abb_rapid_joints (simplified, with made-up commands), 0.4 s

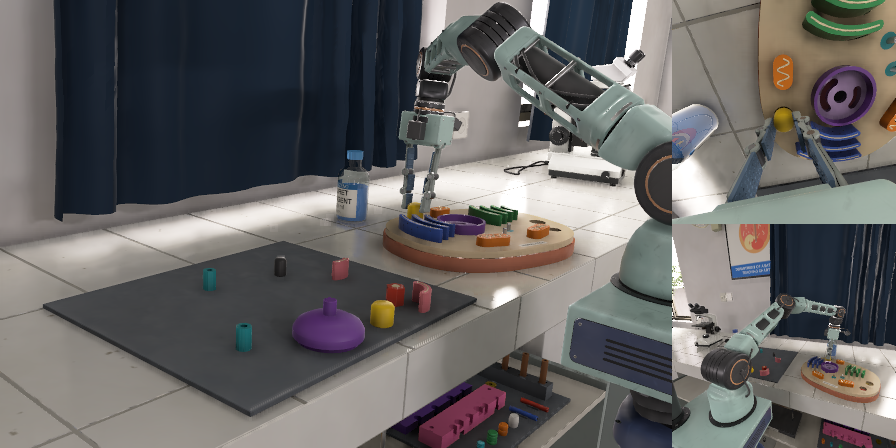R joints 4 61 -50 57 47 82 40, 611 -252 81, -1 10 -99, -100 -7 0, 31. Torso joints 437. Base. Camera -204 952 400, 63 -73 -25, -75 -66 5
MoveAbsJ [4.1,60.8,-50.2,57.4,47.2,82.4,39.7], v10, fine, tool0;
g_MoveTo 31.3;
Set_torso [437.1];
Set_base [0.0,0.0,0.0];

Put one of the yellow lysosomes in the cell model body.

MoveAbsJ [4.0,61.4,-49.8,57.9,47.4,81.5,39.5], v30, fine, tool0;
g_MoveTo 23.2;
Set_base [-0.2,0.1,0.0];
